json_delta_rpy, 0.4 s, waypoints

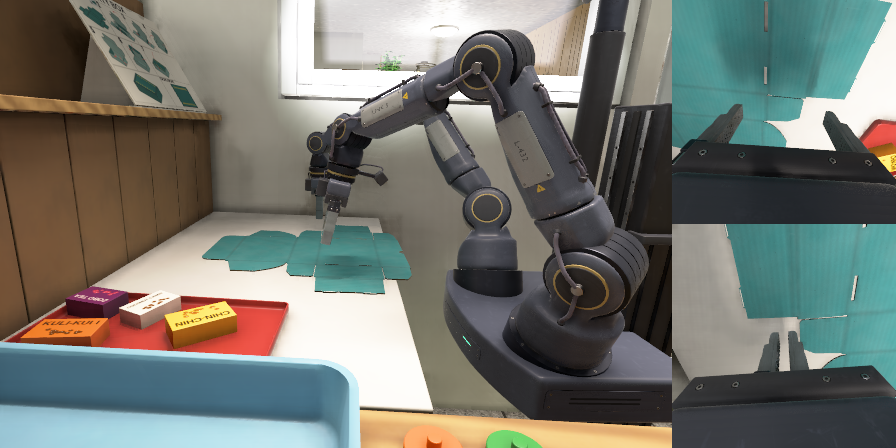R 482 -462 50, -1 0 -100, 3 100 0, 11. L 458 -102 94, 21 -1 -98, 2 100 0, 105. Base. Camera 462 725 323, -3 -97 -25, -100 2 3

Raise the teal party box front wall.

{"right": {"position": {"x": 9.8, "y": -2.3, "z": -4.7}, "rotation": {"roll": -0.1, "pitch": -0.4, "yaw": -0.1}, "grip": 0.00}, "left": {"position": {"x": -32.2, "y": -43.0, "z": -12.5}, "rotation": {"roll": -0.2, "pitch": -4.9, "yaw": -0.4}, "grip": 0.91}, "base": {"forward": 0.1, "left": 0.0, "turn_left": 0.0}}
